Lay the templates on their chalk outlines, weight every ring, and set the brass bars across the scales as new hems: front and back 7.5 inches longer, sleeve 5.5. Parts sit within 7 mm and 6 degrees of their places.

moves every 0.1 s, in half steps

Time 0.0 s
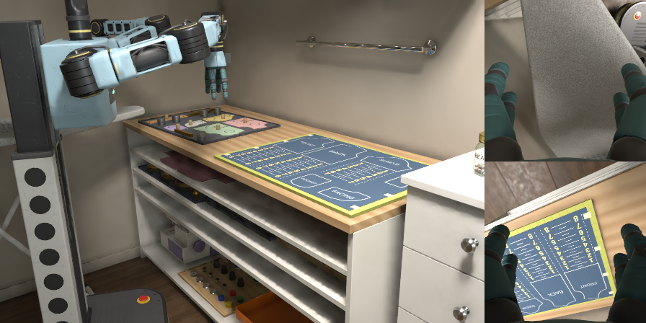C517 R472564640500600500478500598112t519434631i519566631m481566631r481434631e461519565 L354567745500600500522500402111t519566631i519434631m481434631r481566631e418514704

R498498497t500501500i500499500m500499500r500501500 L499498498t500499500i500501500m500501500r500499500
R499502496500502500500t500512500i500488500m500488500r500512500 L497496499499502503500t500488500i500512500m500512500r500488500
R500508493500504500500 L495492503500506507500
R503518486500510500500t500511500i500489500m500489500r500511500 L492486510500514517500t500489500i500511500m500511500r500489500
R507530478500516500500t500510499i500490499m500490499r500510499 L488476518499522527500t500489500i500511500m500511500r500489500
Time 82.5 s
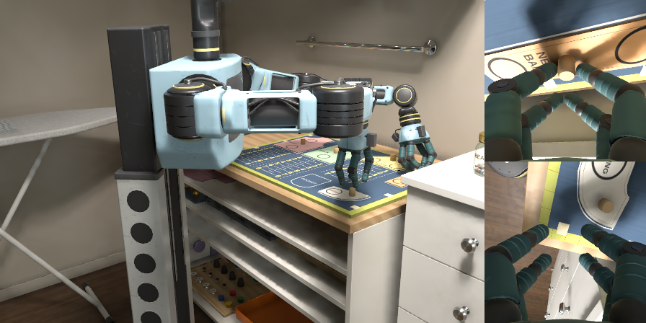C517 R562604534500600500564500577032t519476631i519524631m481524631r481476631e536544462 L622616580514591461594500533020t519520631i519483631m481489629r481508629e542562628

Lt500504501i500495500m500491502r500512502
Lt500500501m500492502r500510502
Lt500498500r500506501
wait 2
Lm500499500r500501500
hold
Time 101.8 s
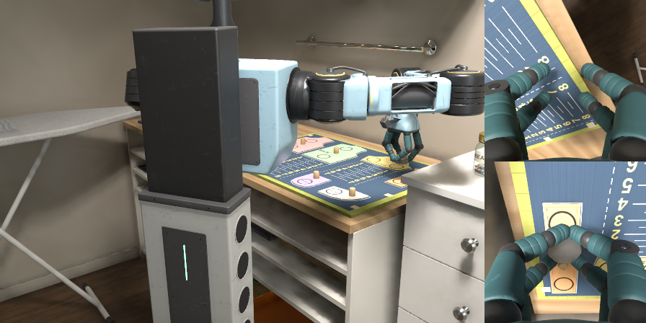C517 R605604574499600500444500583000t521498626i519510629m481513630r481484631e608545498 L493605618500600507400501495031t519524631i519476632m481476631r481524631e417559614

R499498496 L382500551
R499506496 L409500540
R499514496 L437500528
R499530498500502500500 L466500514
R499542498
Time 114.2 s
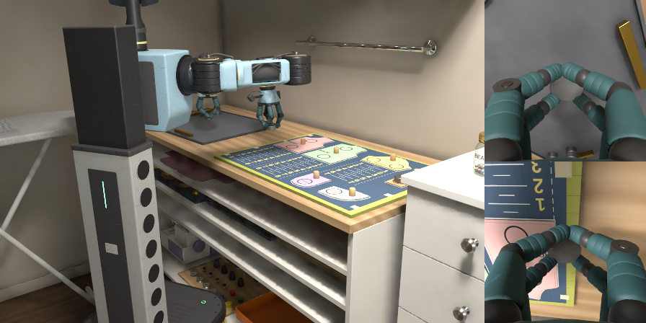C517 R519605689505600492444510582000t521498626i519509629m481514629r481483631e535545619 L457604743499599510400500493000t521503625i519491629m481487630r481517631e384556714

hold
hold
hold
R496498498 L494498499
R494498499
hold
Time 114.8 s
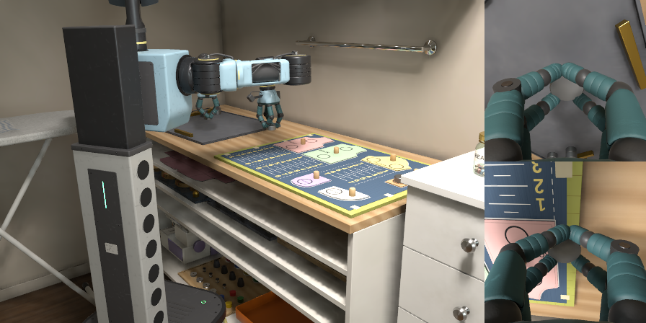C517 R519605689505600492444510582000t521498626i519509629m481514629r481483631e535545619 L457604743499599510400500493000t521503625i519491629m481487630r481517631e384556714

hold
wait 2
B500500494
B500500484
B500501471
B500501459
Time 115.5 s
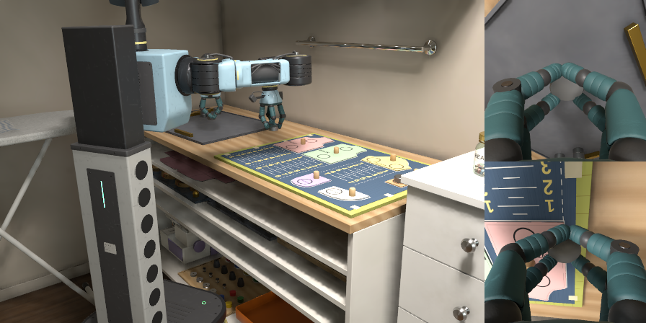C517 R522605684505600491447510584000t521498626i519509629m481514629r481483631e535545614 L462604741500599510400500497000t521503625i519491629m481487630r481517631e388556715

B500501449
B501501440
B501501432
L497498499 B500502426
B500502422
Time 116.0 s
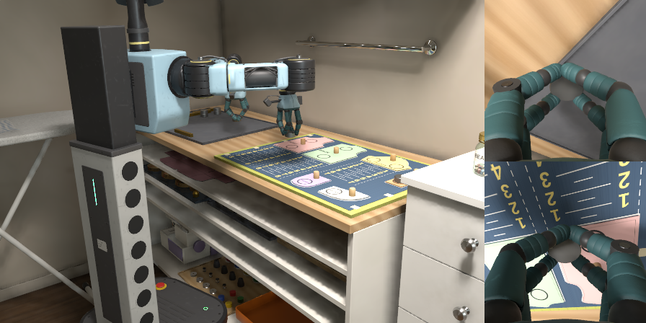C517 R536605658503600491467510594000t521498626i519509629m481514629r481483631e533545586 L490604726502599510402500520000t521503625i519491629m481487630r481517631e412556718

B501502420
B501501419
R498498501 B500501421
B500501424
B501502430
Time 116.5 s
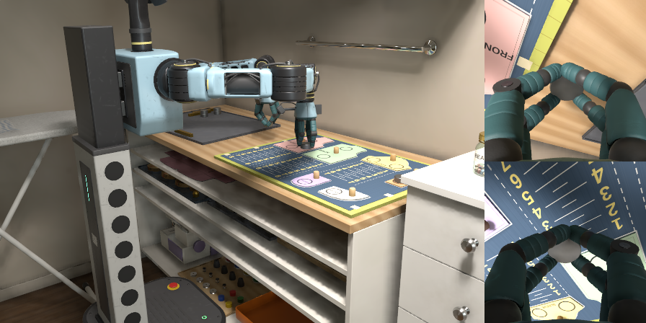C517 R544605620500600490496510599000t521498626i519509629m481514629r481483631e521545552 L520604698505599509412500547000t521503625i519491629m481487630r481517631e443556713

B501502437
B500501445
B500501455
B500501466
B500500478
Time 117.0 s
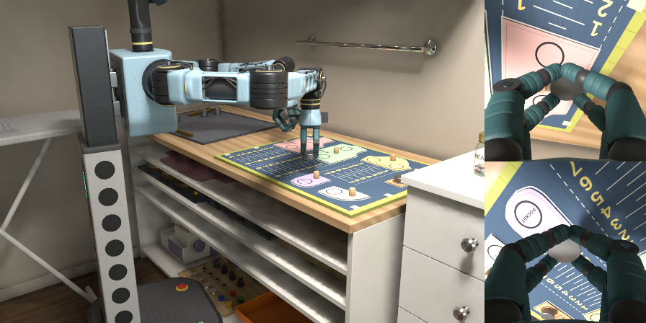C517 R543605595498600490514510598000t521498626i519509629m481514629r481483631e508545533 L534604677506599508422500562000t521503625i519491629m481487630r481517631e461556705

hold
hold
hold
hold
hold
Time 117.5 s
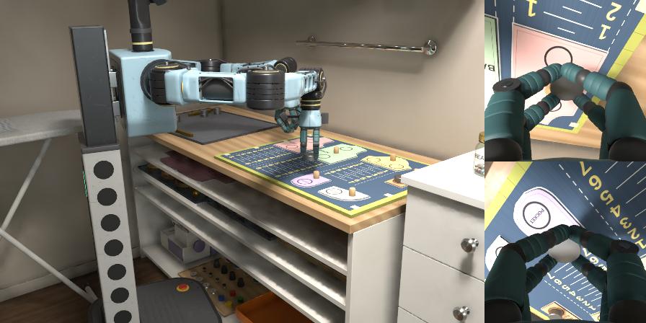C517 R543605593498600490516510598000t521498626i519509629m481514629r481483631e507545531 L535604675507599508423500564000t521503625i519491629m481487630r481517631e463556704

hold
L501502494
L505510489500502500500
L507526485500504500500
L510542486
L507552493
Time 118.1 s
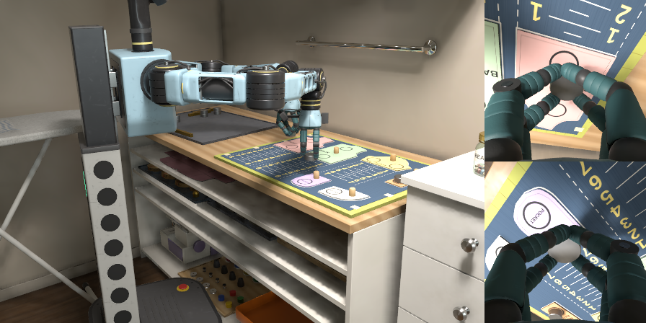C517 R543605593498600490516510598000t521498626i519509629m481514629r481483631e507545531 L537608673506599508424500565000t521503625i519491629m481487630r481517631e464558701

L504556499
L499544503
L497532502t498488492m500536475
L497516502t498495497i500524485m500527484r500470483
Lt498509503i500503497m500507496r500490495
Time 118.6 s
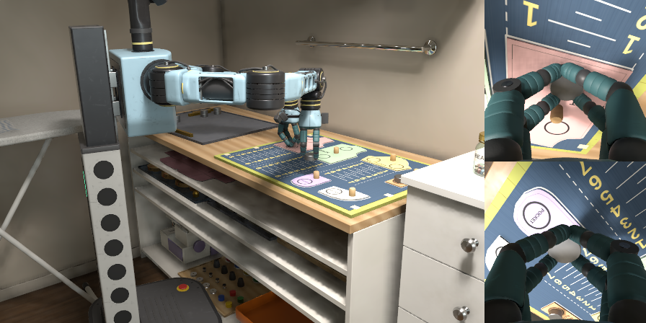C517 R543605593498600490516510598000t521498626i519509629m481514629r481483631e507545531 L538618672506599508424500565000t521503625i519491629m481487630r481517631e464562700

Lt498519505i500487501m500491501r500505500
L497500499t498522505i500484502m500488501r500507500
Lt498521505i500482503m500488502r500507501
Li500490502m500492501r500506501
Lt499501500i500497500m500498500r500502500
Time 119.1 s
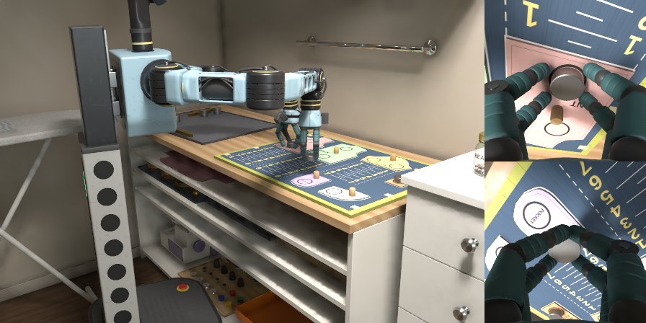C517 R543605593498600490516510598000t521498626i519509629m481514629r481483631e507545531 L538618672507599508424500565035t519527631i519475631m481475631r481525631e464562699

Lt500498500
Lt500496499i500505499m500506499r500495499
Lt500493498i500511497m500511497r500489497
Lt500490497i500516495m500516495r500484495
Lt500501501i500498501m500497501r500502501
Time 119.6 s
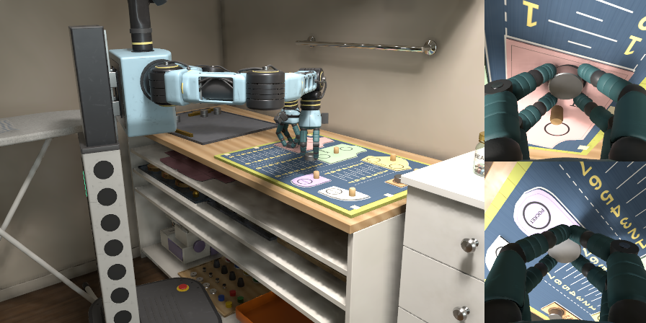C517 R543605593498600490516510598000t521498626i519509629m481514629r481483631e507545531 L538618672507599508424500565018t519519629i519485629m481485629r481516629e464562699

Li500492502m500492502r500508502
Lt500506502i500490503m500489503r500510503
R499498498 L497492502t500502500i500494501m500494501r500505501
R499498496 L497484502t500501500i500498500m500498500r500501500
R502498489 L498466501
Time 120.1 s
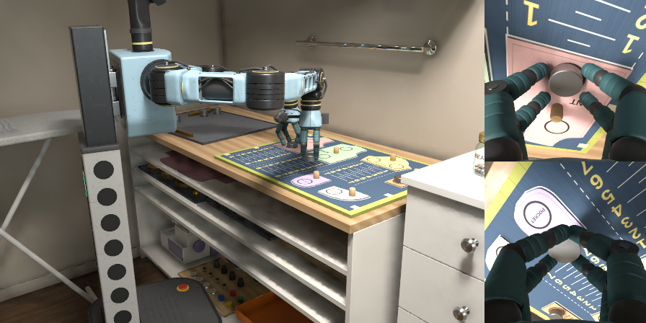C517 R543605592498600490516510598000t521498626i519509629m481514629r481483631e506545531 L538617672507599508424500565033t518524631i519475631m481475631r481525631e464561700

R503496483 L497450502t500506500i500495500m500495500r500505500
R505496479 L489438512t500507500i500493500m500493500r500507500
R506496477 L479438529502500499500
R507496478 L460456559503498498500
R506496477 L444476589508496497500e449492581
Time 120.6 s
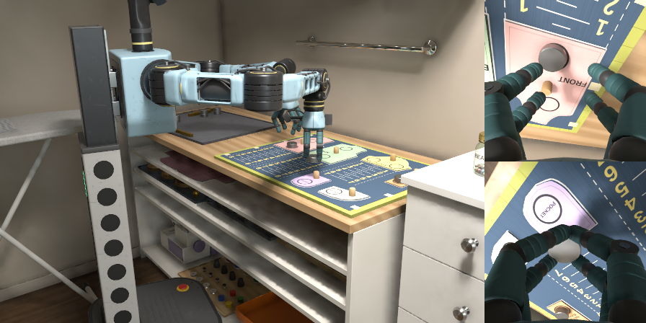C517 R545605587498600491516510598000t521498626i519509629m481514629r481483631e505545528 L534605679508599509424500565046t518531631i519469631m481469631r481531631e462558705

R506496477 L429492612509494496500
R506498477 L419496626509494496500
R506498477500502500500 L415498631509494496500
R507498476 L415498634509492496500
R507496476 L416498632509492496500
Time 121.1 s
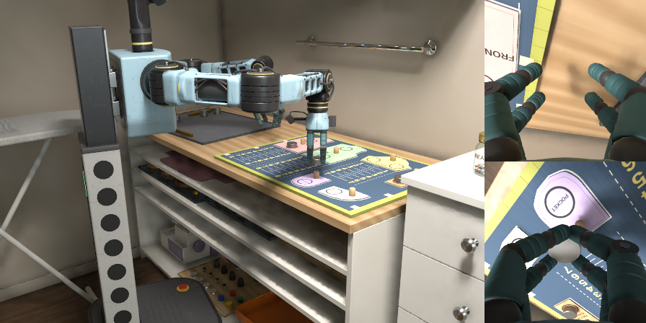C517 R547605582498600491517510598000t521498626i519509629m481514629r481483631e503545525 L517604706512598517421499561046t518531631i519469631m481469631r481531631e443558726

R507496476 L416498632509492496500
R507496476 L415498631509494496500e395480552
R506498477499500498500 L415498631511494498500
R507498476 L415496631509494496500
R507498476 L417496630509492496500
